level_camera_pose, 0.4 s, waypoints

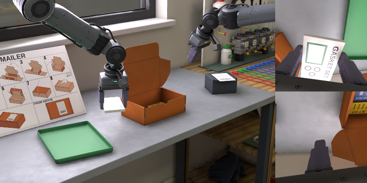R 220 453 1742, -32 87 38, -69 7 -73, 0. L -96 549 1461, -6 98 18, -97 -2 -23, 75. Base. Camera 659, 0 32 95, 100 1 0
R555613686468587538431507427000 L476637615494598518403498477075 B500500500

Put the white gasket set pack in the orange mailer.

R555613686468587538432507427000 L505636632497600504423500436072
